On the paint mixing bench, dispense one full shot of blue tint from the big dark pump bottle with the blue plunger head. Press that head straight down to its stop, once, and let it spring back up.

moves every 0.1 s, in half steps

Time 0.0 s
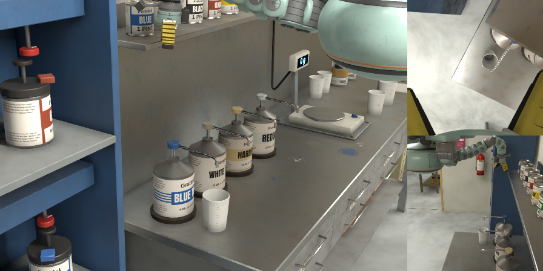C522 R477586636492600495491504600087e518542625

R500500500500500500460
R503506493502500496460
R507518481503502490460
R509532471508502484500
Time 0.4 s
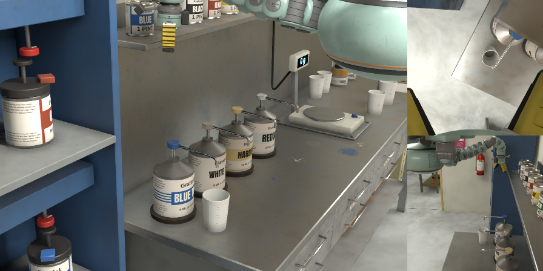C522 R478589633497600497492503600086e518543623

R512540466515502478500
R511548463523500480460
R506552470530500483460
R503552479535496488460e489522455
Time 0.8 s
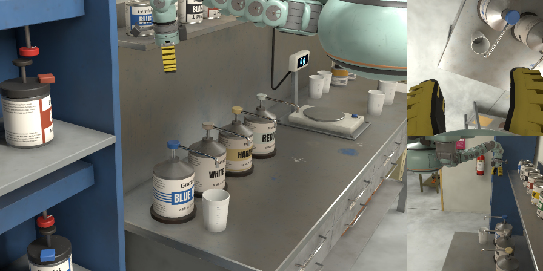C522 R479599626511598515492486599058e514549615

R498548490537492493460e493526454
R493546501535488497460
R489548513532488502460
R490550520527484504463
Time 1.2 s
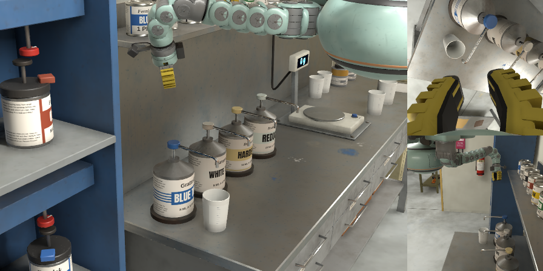C522 R478609627510591540483462591024e513558607

R488548525522480509500e518584491
R490550535515480510500
R491550538510480511500e529572518
R491546542505480513500
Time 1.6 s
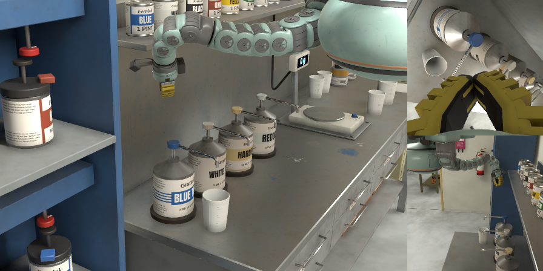C522 R476620634497587550474451583000e517574608

R493540541498482513500
R495536542494484513500e530554566
R498536541489484514500e532550586
R501536543486484515500e535544603
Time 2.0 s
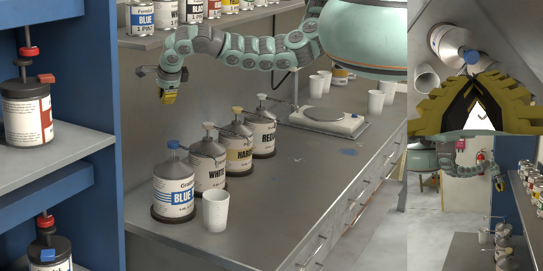C522 R475628643483588544468452582000e524586621

R504536546483486516500e538536618
R511542545477488516500e541532626
R517546544472490516500e545534624
R522546542470492517500
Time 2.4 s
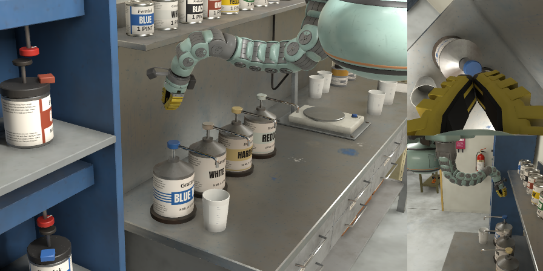C522 R477636652470590531466460585000e532593646

R527542540468496516500
R532540540467500517500
R533538538465502521500e571562570
R536536535465506521500
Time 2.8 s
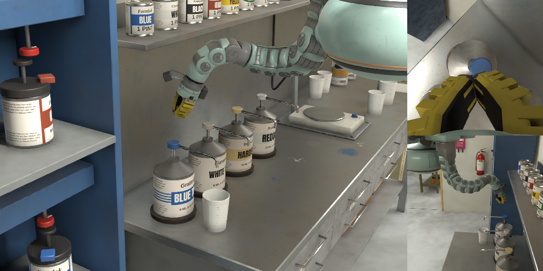C522 R485645659459591510468476591000e546602664

R538528532465512523500
R543532530468514520500e580544532
R537526525473516520500e575546514
R532522517478514518500e563544499
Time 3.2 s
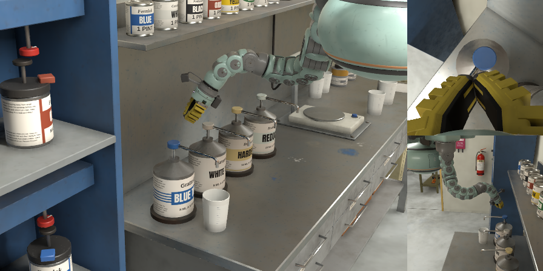C522 R494652665444583493480495598000e562612671

R523516516486512515500e549536490
R516512512490510511500e534526490
R510506507494508508500e522518491
R503502504497504505500
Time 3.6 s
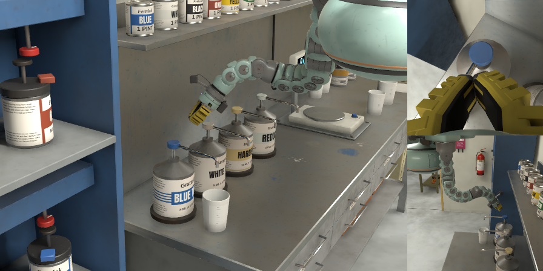C522 R497654668438578492487500599000e570618669

R499500502
hold
hold
R480506499
R460514501e457512484
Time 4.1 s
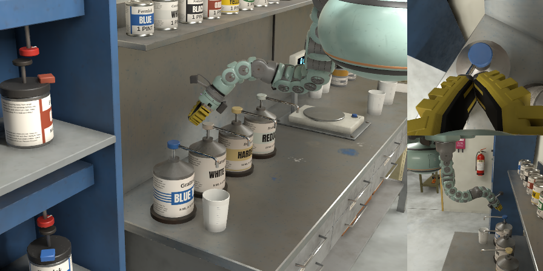C522 R495654668437577492487500599000e569618668

R443524499
R441532498
R445538500
R455546501
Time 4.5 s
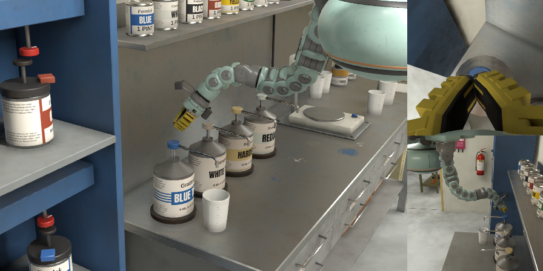C522 R484659668437577491487501599000e557620664

R470550499
R486550498
R497542501503500499500
R502536501
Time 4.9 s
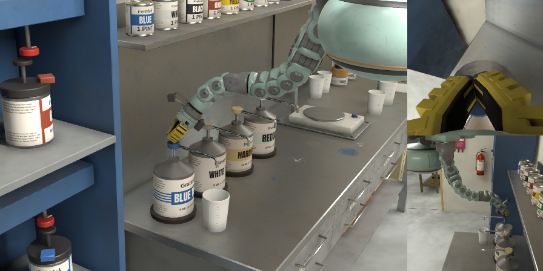C522 R478670668437577491487500599000e551622661

R504532502
R504536500
R506538501
R508542502
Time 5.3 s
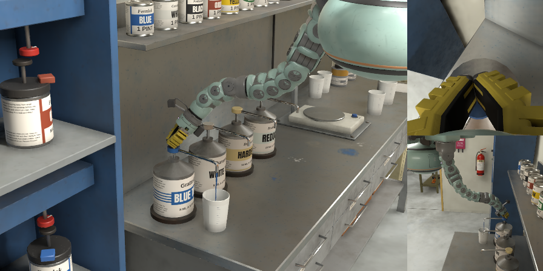C522 R478674668437577492487500599000e550624660

R511544501
R513546502
R515546501
R515548501
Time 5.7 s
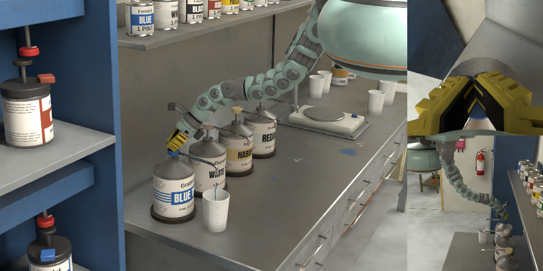C522 R478677668436576492487500599000e549624660

hold
R517548502
hold
hold
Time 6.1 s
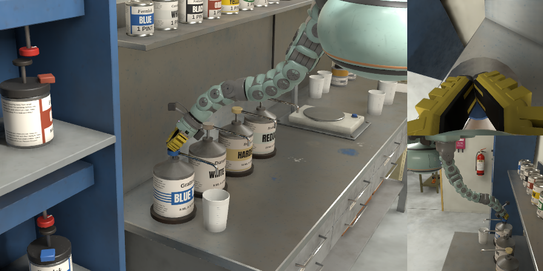C522 R478677668436576492487500599000e550625660

hold
R514520502500500496540
R514492502500500496540
R514460502500500496540
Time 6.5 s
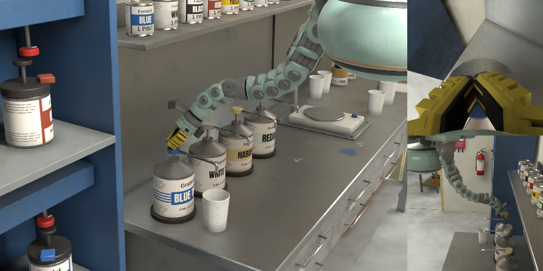C522 R478674668436576492487500599000e551624660

R516448503500500496540e519480520
R522440509501502498540
R524428505499500502540
R544438506498500499540
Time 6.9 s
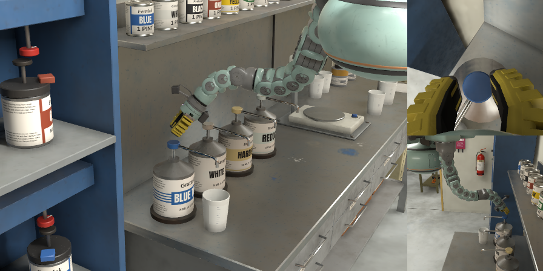C522 R482663668437577492487499599032e556620665

R556448509500500500540
R558460508500498500540
R556472505498498499533e547500503
R542478505e534508490
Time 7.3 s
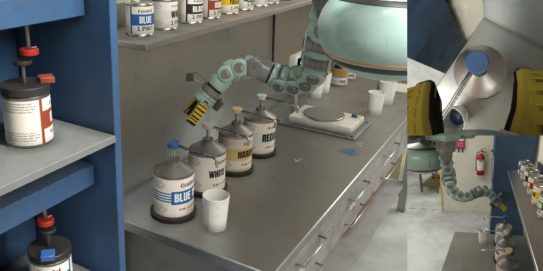C522 R495651670437577492486499599070e568619667

R533488505e520510485
R518494504e511506492
Re502502496
hold
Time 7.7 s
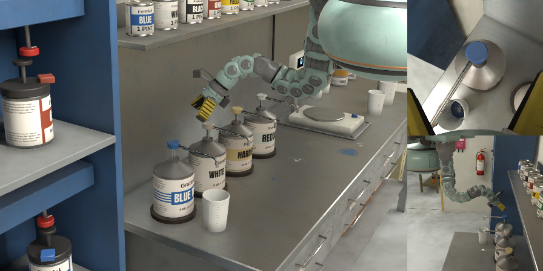C522 R499650670437578492486500599087e570620665

hold
hold
hold
hold
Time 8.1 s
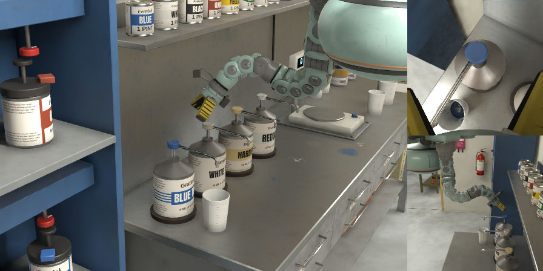C522 R499650670438578492486500599087e570620665

hold
hold
hold
hold
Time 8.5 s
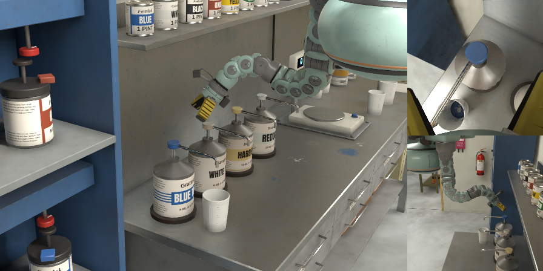C522 R499650670437578492486500599087e570620665

hold
hold
hold
hold
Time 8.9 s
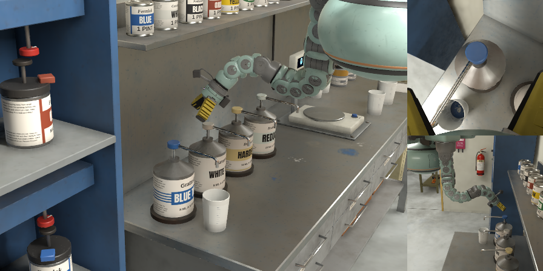C522 R499650670437578492486500599087e570620665

hold
hold
hold
hold
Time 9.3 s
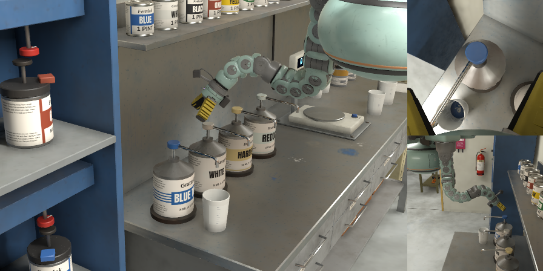C522 R499650670437578492486500599087e570620665

done
